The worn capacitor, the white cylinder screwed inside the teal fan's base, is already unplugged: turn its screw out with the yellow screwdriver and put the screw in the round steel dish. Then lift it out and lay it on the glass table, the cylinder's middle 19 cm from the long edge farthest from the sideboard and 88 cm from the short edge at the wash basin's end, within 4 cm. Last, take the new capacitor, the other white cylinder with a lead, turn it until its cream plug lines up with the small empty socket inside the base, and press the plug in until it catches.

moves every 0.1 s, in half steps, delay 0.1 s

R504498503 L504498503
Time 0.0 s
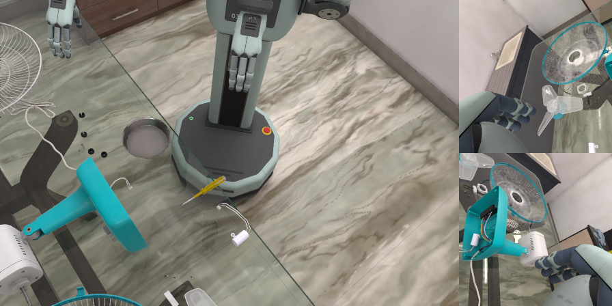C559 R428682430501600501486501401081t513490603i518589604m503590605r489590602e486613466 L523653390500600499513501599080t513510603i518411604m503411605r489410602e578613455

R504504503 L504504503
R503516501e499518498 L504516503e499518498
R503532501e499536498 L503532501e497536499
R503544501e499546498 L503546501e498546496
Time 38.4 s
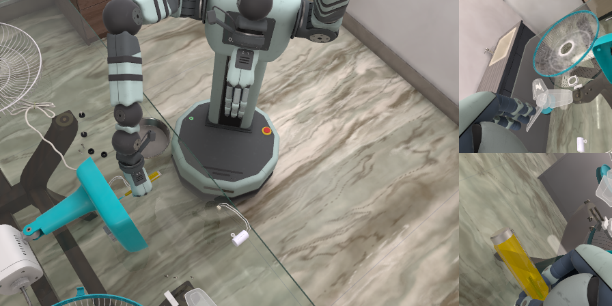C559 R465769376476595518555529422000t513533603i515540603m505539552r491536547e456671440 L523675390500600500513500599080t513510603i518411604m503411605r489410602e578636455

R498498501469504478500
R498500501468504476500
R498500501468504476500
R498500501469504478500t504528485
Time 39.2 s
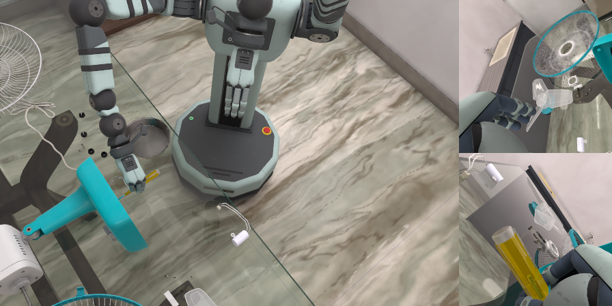C559 R466768374509596472550471418000t513533603i515540603m505539552r491536547e432682455 L523675390500600500513500599080t513510603i518411604m503411605r489410602e579636455

R501500502469504478500
R501500502468504476500
R501502502468502476500
R501500502472502480500
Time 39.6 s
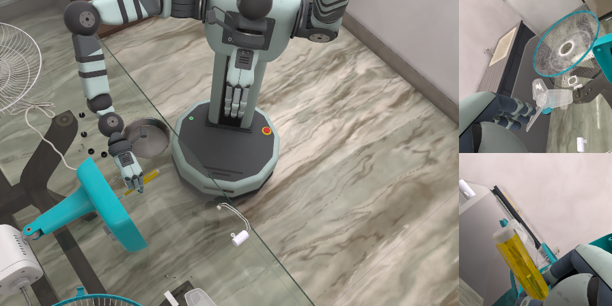C559 R467768373523584450540445426000t513533603i515540603m505539552r491536547e426694459 L523675390500600500513500599080t513510603i518411604m503411605r489410602e579636455

R501498502483502488500
hold
hold
hold
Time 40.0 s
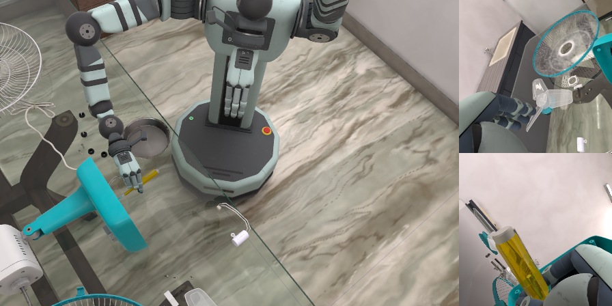C559 R467768373530574439533432434000t513533603i515540603m505539552r491536547e426701459 L523675390500600500513500599080t513510603i518411604m503411605r489410602e579636455

hold
R499500498
R496500497504498503500
R496500497516498510500
R498500496528498520500
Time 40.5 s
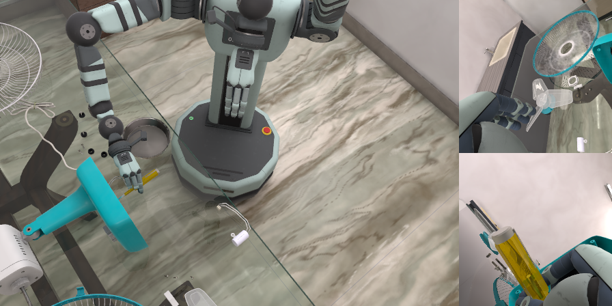C559 R467768373530574440534433434000t513533603i515540603m505539552r491536547e426701459 L523675390500600499513501599080t513510603i518411604m503411605r489410602e579636455

R499500498532496524500
R497500499534496523500
R496500500534496523500
R496500500534496523500
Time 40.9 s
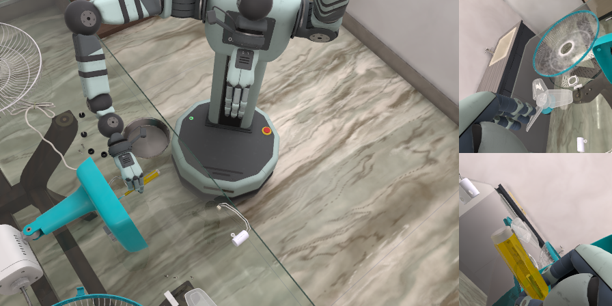C559 R467769373519589458544454423000t513533603i515540603m505539551r491536547e428689457 L523675390500600500513500599080t513510603i518411604m503411605r489410602e578636455

R496500497534496523500
R496500497533496526500
R496500500533496526500
R496500500535498525500
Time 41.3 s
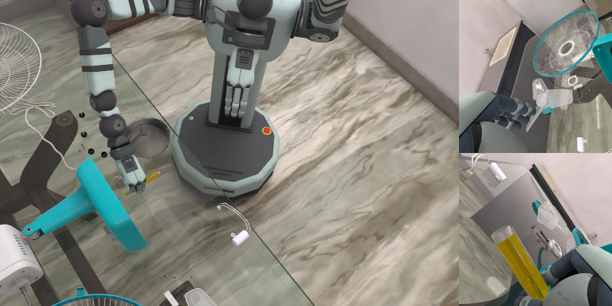C559 R466769374504598480553481417000t514533603i515540603m505539551r491536547e436678452 L523675390500600499513500599080t513510603i518411604m503411605r489410602e578636455

R496500500534498523500
R496500500534496523500
R494500501534496523500
R494500501535498525500
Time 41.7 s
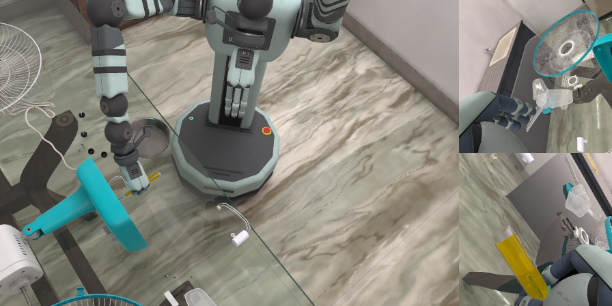C559 R465769375487599503556510418000t514533603i515540603m505539551r491536547e448672445 L523675390500600499513501599080t513510603i518411604m503411605r489410602e578636455

R494500501535498525500
R494502501535498525500
R494502501532496524500
R494500501532496524500
